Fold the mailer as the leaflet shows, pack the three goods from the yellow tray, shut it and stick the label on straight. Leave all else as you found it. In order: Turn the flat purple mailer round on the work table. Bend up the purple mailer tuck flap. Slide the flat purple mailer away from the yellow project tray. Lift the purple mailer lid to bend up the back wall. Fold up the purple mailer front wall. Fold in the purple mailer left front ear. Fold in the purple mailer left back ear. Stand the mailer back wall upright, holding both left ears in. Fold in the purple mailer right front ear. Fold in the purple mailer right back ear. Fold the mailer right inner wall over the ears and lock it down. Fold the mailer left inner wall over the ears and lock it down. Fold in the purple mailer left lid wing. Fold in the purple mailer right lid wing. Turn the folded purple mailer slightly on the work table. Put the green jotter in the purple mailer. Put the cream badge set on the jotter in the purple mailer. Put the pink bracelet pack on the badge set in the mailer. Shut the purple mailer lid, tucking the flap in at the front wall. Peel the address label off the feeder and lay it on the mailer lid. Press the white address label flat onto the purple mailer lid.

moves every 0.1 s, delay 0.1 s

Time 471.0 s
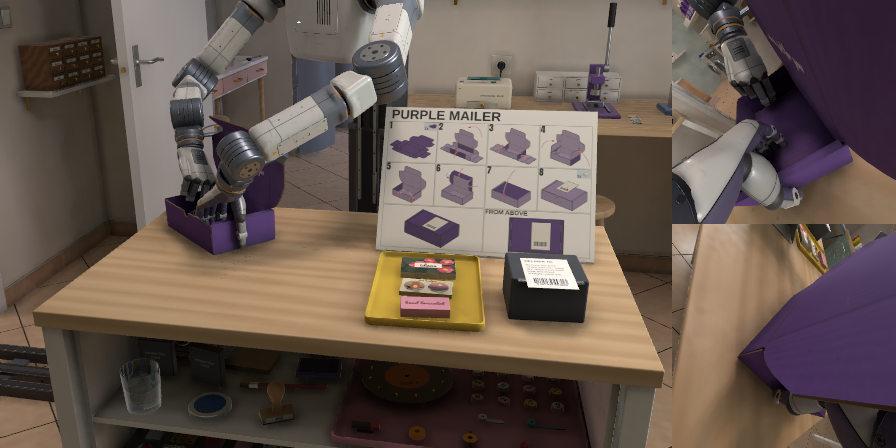C520 R416629631470595491562512422009t516538625i523562624m506561623r490544555l478542551e402573733 L442631594506600503563498423063t515493624i521418626m504411625r488418622l472417609e519549601

hold
R500510503500501498500
R501523510501501497500 L499502502
R501531514502501496500 L500502503
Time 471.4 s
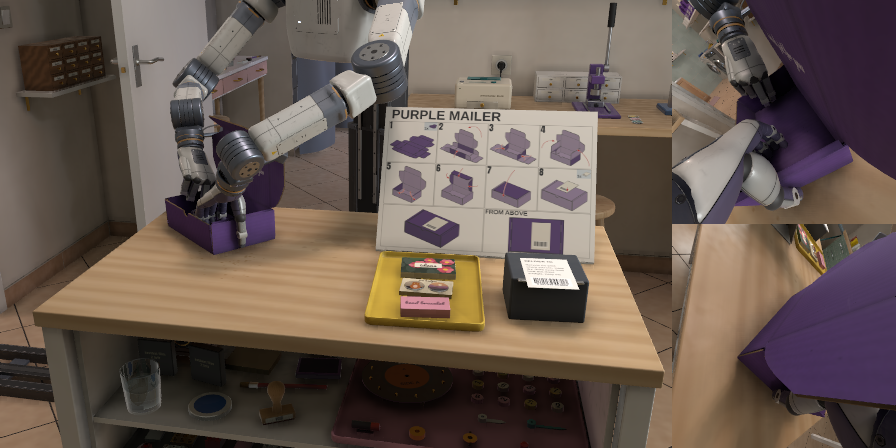C520 R416630631470595490561511422009t516537625i523562624m506561623r490544555l478542551e403573733 L442631594506600503563498423063t515493624i521418626m504411625r488418622l472417609e519549601

R501531514
hold
hold
R497502499500500500500 L497502499500500500500
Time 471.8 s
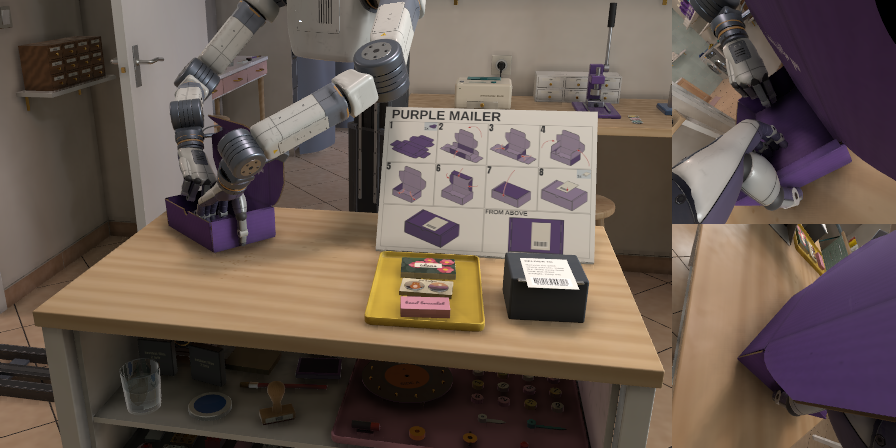C520 R417630631472595491561511422010t515536625i523562624m506561623r489543553l478542551e403573733 L443631595506600503563498423063t514493624i521418626m504411625r488418622l472417609e519549601

R497502499
L498501499
hold
hold
